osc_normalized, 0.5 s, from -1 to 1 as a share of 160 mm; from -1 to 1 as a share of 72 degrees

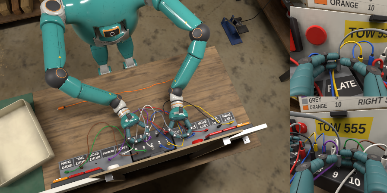R 723 -3 72, 95 30 0, 30 -95 10, 4, tips 0 -11 128, 12 10 129, -12 11 130. L 766 169 75, 97 -22 1, -22 -97 -3, 3, tips 0 11 129, 12 -8 130, -12 -10 131. Base. Camera 884 -59 1110, -33 12 -94, 30 95 1

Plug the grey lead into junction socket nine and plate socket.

[-0.001, 0.000, -0.128, 0.000, 0.000, 0.000, 1.00, 0.000, 0.000, 0.000, 0.000, 0.000, 0.000, 0.000, 0.000, 0.000, 0.002, -0.001, -0.130, 0.002, 0.008, 0.000, 1.00, 0.000, 0.000, 0.000, 0.000, 0.000, 0.000, 0.000, 0.000, 0.000, 0.000, 0.000, 0.000]
